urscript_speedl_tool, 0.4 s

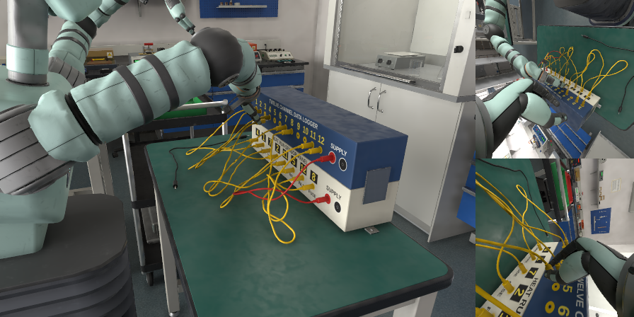R 54 298 977, 47 85 21, -33 -5 94, 2, tips 11 29 104, 13 50 106, 5 38 53. L -136 56 1102, 51 71 48, -32 -37 87, 8, tips 13 -25 105, 13 -54 105, 5 -36 63. Base. Camera 458, 0 39 92, 100 1 0

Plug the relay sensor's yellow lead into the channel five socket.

speedl(in_tool([-0.014, -0.002, 0.008, 0.08, 0.11, 0.12]), a=5) # right
rq_move(255) # right
set_thumb([0.000, 0.000, 0.000]) # right
set_index([0.000, 0.000, 0.000]) # right
set_middle([0.000, 0.000, 0.000]) # right
speedl(in_tool([0.000, 0.000, 0.000, 0.00, 0.00, 0.00]), a=5) # left
rq_move(227) # left
set_thumb([0.000, 0.000, 0.000]) # left
set_index([0.000, 0.000, 0.000]) # left
set_middle([0.000, 0.000, 0.000]) # left
set_base([0.000, 0.000, 0.000])
